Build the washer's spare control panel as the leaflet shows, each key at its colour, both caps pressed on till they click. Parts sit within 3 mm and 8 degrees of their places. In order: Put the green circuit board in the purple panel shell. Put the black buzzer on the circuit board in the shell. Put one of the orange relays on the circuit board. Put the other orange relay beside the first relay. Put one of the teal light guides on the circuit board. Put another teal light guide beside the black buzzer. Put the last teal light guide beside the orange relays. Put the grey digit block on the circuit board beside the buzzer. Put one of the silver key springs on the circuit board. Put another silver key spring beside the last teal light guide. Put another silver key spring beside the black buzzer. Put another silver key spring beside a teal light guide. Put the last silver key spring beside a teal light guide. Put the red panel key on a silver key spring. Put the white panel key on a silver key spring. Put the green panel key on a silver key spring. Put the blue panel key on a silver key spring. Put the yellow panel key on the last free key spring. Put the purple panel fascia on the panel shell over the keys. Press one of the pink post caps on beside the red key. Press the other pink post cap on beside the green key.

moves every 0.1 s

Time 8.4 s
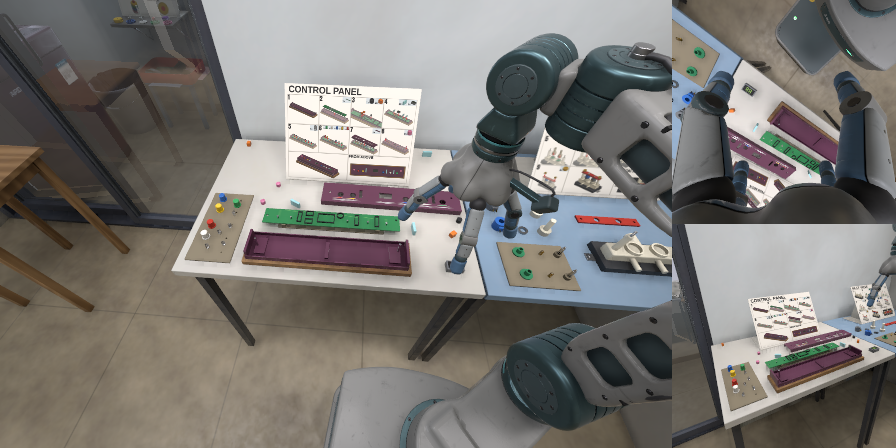C552 R557604333500600500402500521160t500407658i593500658m500593658r407500658e585548269 E513551

hold
R500497500
R500490500e500491500
R500482500e500482500
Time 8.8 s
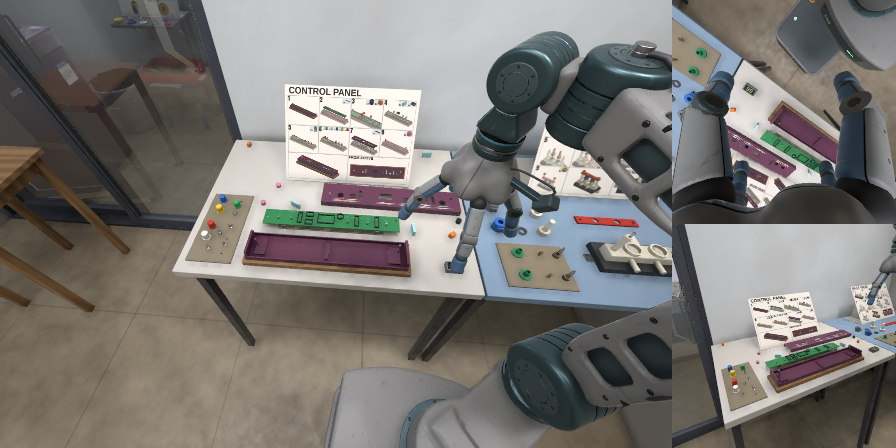C552 R557603333500600500402500521160t500407658i593500658m500593658r407500658e585548269 E513551

R500475500e500477500
R500474500e500477500
R500476500e500477500
R500483500e500480500
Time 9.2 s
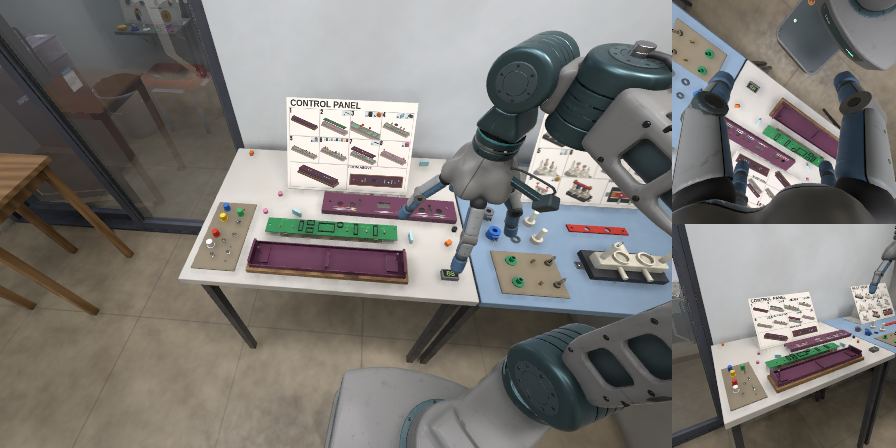C552 R557603333500600500402500522160t500407658i593500658m500593658r407500658e585548269 E513551

R500492500e500489500
hold
hold
hold
hold
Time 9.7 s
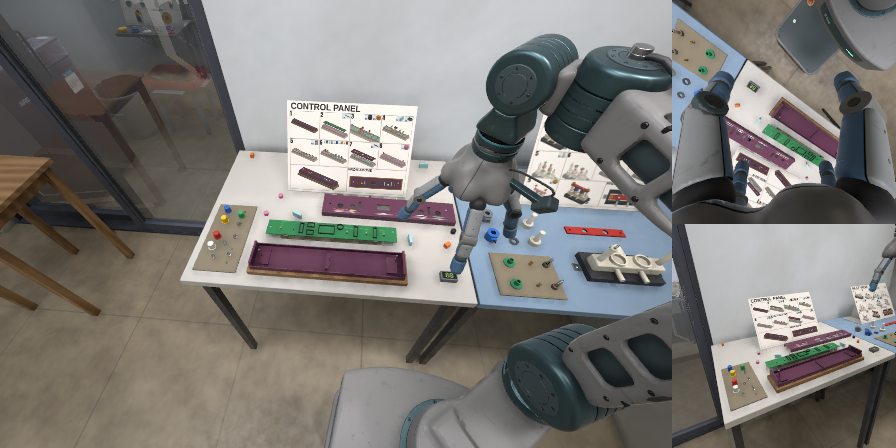C552 R557604333500600500402500521160t500407658i593500658m500593658r407500658e585548269 E513551

hold
B500500505
B500500512
B500500522
B500500531
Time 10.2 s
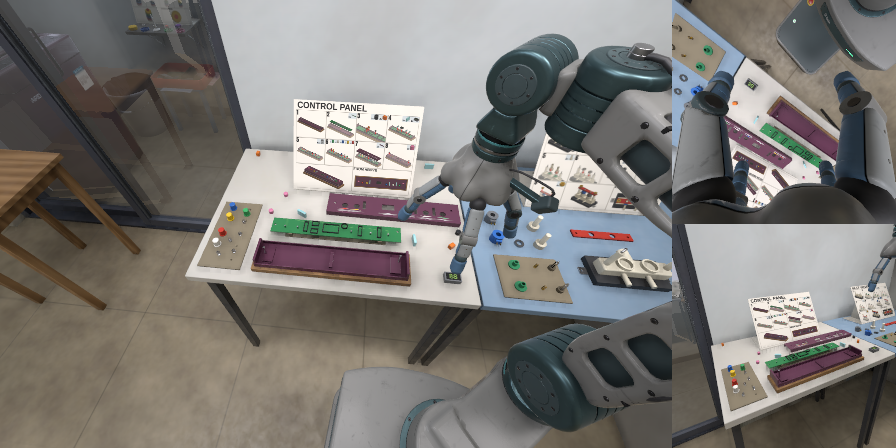C552 R557604333500600500402500521160t500407658i593500658m500593658r407500658e585548269 E513551

R499500500 B500500540
B500500547
B500500554
B500500560
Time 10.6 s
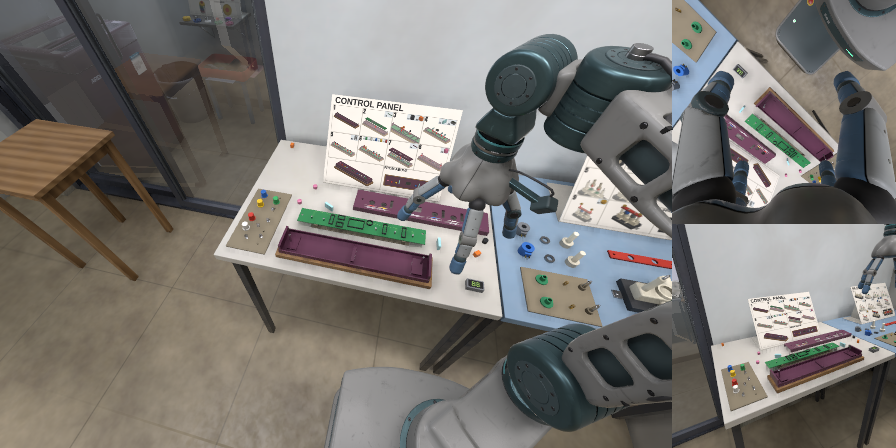C552 R557604333500600500402500522160t500407658i593500658m500593658r407500658e585548269 E513551

B500500566
B500500571
R499499500 B500500575
B500500578
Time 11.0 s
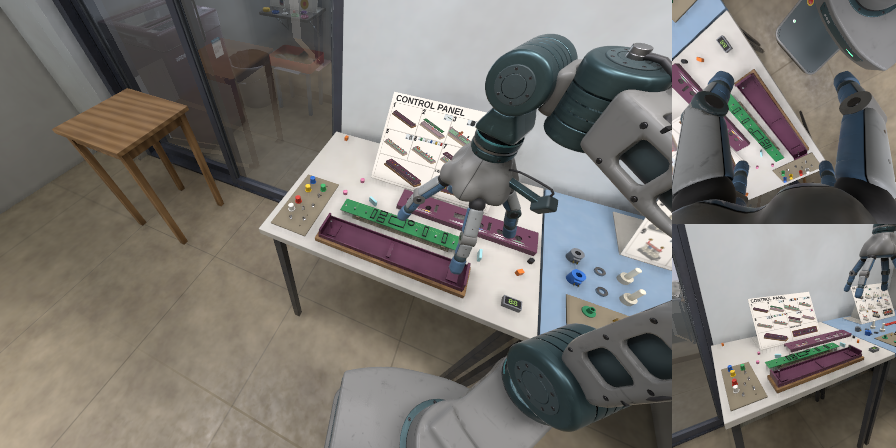C552 R557604333500600500402500522160t500407658i593500658m500593658r407500658e585548269 E513551

B500500581
B500500582
B500500582
B500500581
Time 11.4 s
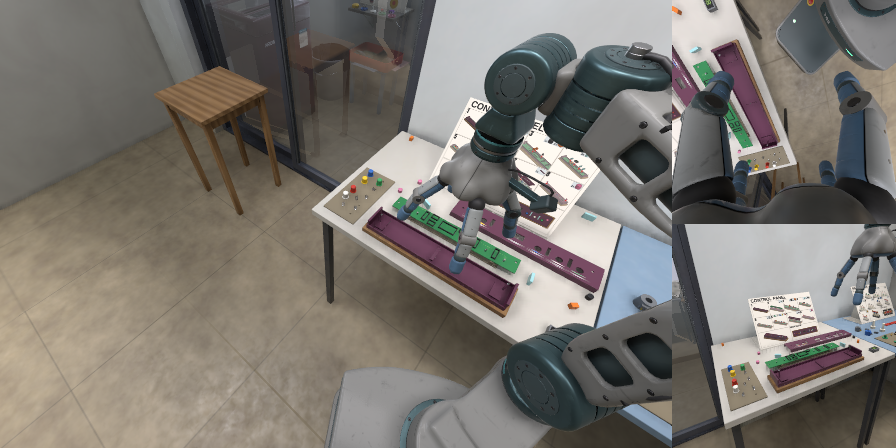C552 R556604333500600500402500521160t500407658i593500658m500593658r407500658e585548269 E513551

B500500579
B500500576
B500500573
B500500568
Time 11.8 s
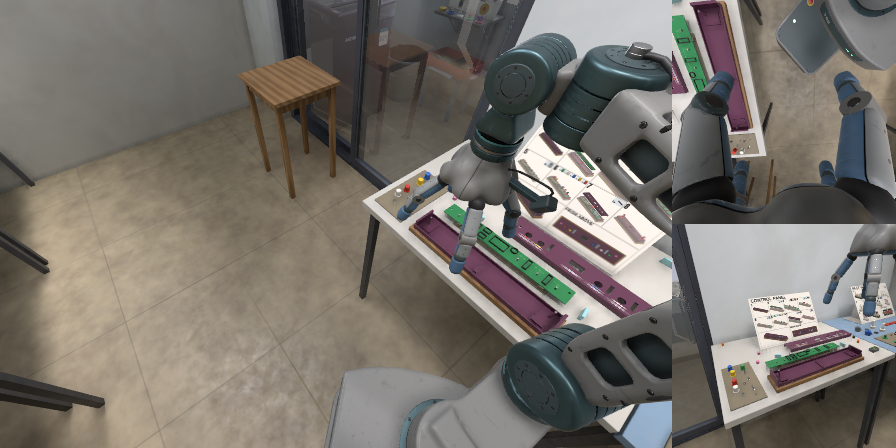C552 R556604333500600500402500521160t500407658i593500658m500593658r407500658e585548269 E513551

B500500562
B500500555
B500500548
R501500500 B500500541
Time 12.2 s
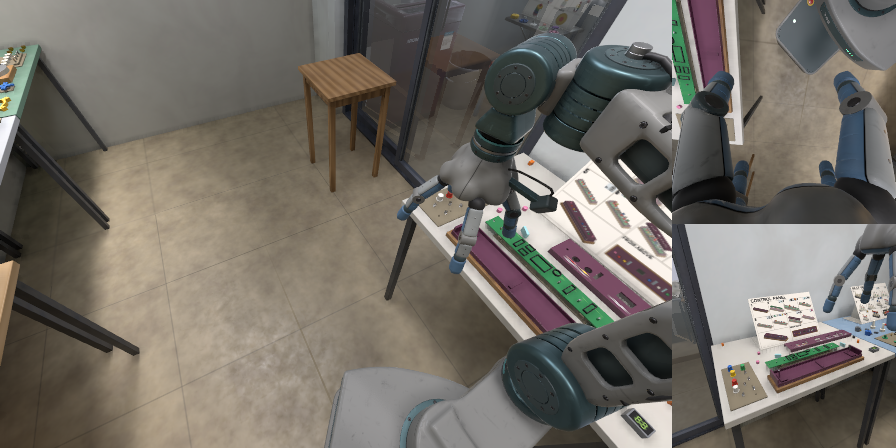C552 R556604333500600500402500521160t500407658i593500658m500593658r407500658e585548269 E513551

B500500533
B500500524
B500500515
R501501500
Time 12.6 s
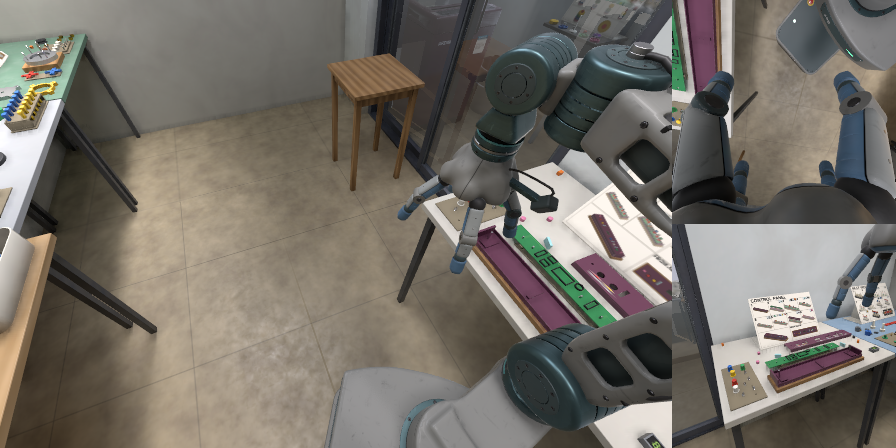C552 R557604333500600500402500521160t500407658i593500658m500593658r407500658e585548269 E513551

B506500501
B517500499
B530500499
R500501502 B541500499
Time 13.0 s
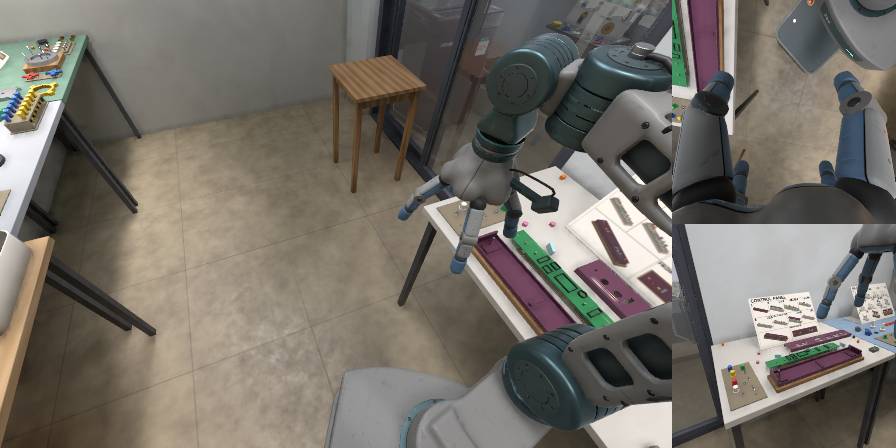C552 R557604333500600500402500522160t500407658i593500658m500593658r407500658e586548271 E513551

B550500499
B557500500
B562500500
B563500500
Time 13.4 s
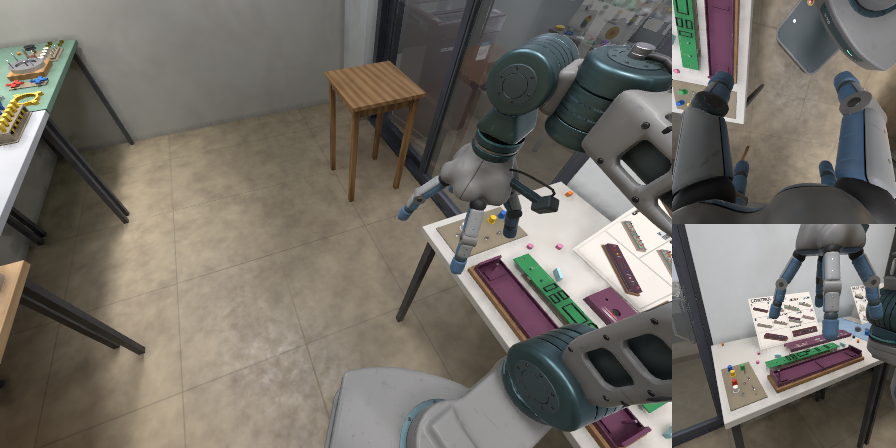C552 R557604333500600500402500521160t500407658i593500658m500593658r407500658e586548272 E513551

B561500499
B556500499
B549500499
B539500500
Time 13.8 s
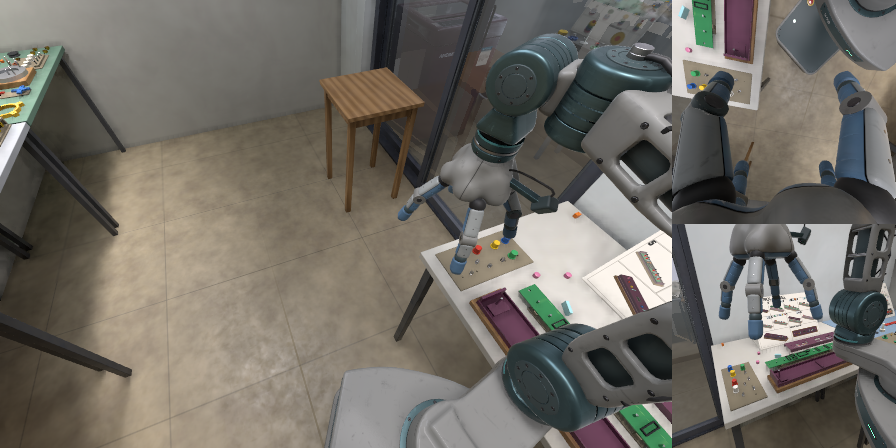C552 R557604333500600500402500521160t500407658i593500658m500593658r407500658e586548271 E513551

B528500500
B515500500
B504500498
B500500491
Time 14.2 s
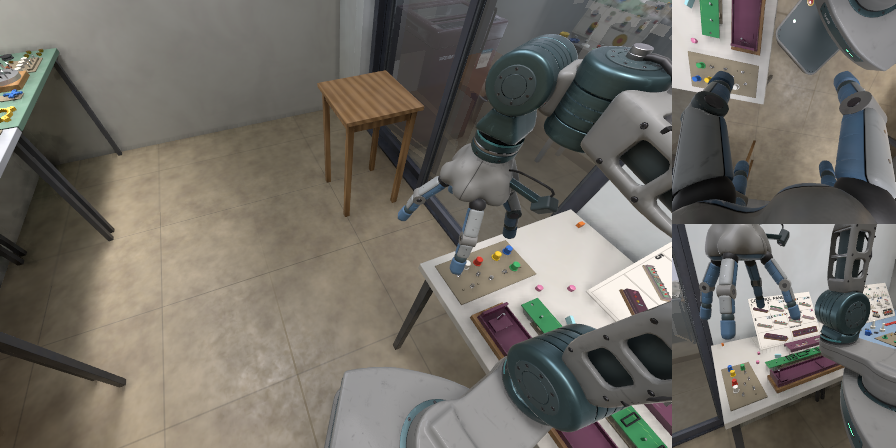C552 R557604333500600500402500521160t500407658i593500658m500593658r407500658e585548269 E513551

R500499499 B500500479
B500500467
B499500458
R501500499 B499500449
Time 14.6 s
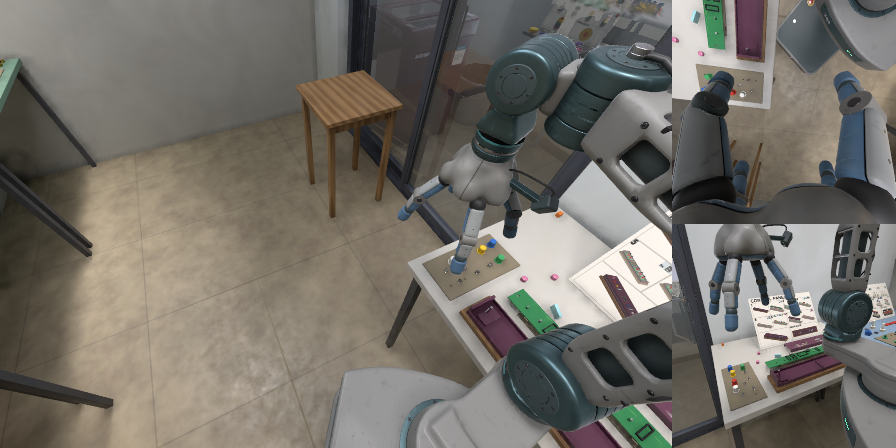C552 R557604333500600500402500522160t500407658i593500658m500593658r407500658e585548269 E513551

B500500441
B500500434
R501500500 B500500429
B500500425
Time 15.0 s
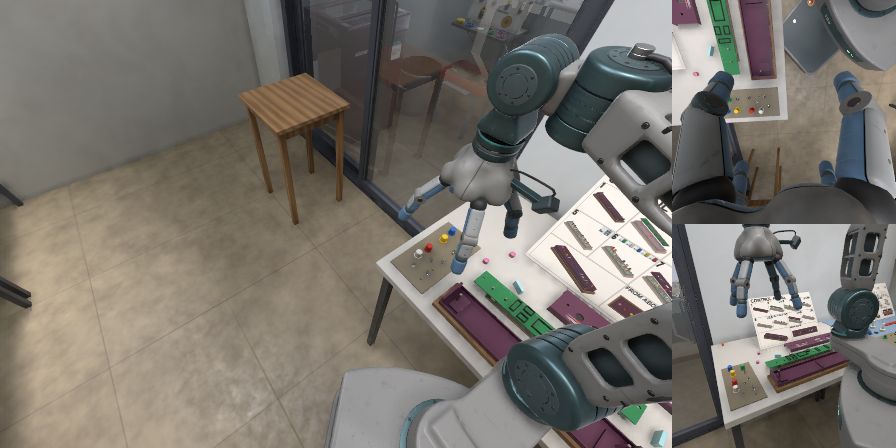C552 R557604333500600500402500521160t500407658i593500658m500593658r407500658e585548269 E513551

B500500422
B500500421
B500500421
B500500423
